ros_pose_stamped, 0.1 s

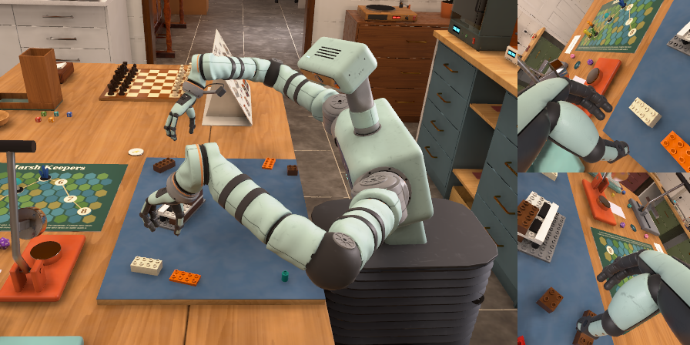R 608 -208 158, -1 0 -100, 75 66 0, 48, tips 13 9 105, 20 71 106, 5 69 105. L 592 272 169, 0 0 -100, -93 37 0, 39, tips 13 -13 105, 21 -65 106, 5 -65 105. Base. Camera 442 1098 775, -4 -87 -50, -100 3 3
right_pose: {position: {x: 0.6080, y: -0.2085, z: 0.1584}, orientation: {x: -0.413, y: -0.911, z: -0.001, w: 0.004}}
right_gripper: {position: 0.0485}
right_thumb: {thumb_x: 0.0131, thumb_y: 0.0092, thumb_z: 0.1046}
right_index: {index_x: 0.0202, index_y: 0.0711, index_z: 0.1056}
right_middle: {middle_x: 0.0055, middle_y: 0.0694, middle_z: 0.1053}
left_pose: {position: {x: 0.5922, y: 0.2719, z: 0.1693}, orientation: {x: -0.562, y: 0.827, z: 0.000, w: 0.002}}
left_gripper: {position: 0.0393}
left_thumb: {thumb_x: 0.0129, thumb_y: -0.0130, thumb_z: 0.1046}
left_index: {index_x: 0.0206, index_y: -0.0650, index_z: 0.1055}
left_middle: {middle_x: 0.0055, middle_y: -0.0648, middle_z: 0.1055}
base: {forward: 0.0000, left: 0.0000, turn_left: 0.000}

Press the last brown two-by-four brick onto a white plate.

right_pose: {position: {x: 0.6153, y: -0.2124, z: 0.1538}, orientation: {x: -0.484, y: -0.875, z: 0.001, w: 0.000}}
right_gripper: {position: 0.0410}
right_thumb: {thumb_x: 0.0131, thumb_y: 0.0192, thumb_z: 0.1036}
right_index: {index_x: 0.0192, index_y: 0.0701, index_z: 0.1056}
right_middle: {middle_x: 0.0055, middle_y: 0.0654, middle_z: 0.1043}
left_pose: {position: {x: 0.5923, y: 0.2719, z: 0.1692}, orientation: {x: -0.562, y: 0.827, z: 0.000, w: 0.002}}
left_thumb: {thumb_x: 0.0128, thumb_y: -0.0132, thumb_z: 0.1046}
left_index: {index_x: 0.0206, index_y: -0.0645, index_z: 0.1055}
left_middle: {middle_x: 0.0054, middle_y: -0.0656, middle_z: 0.1054}
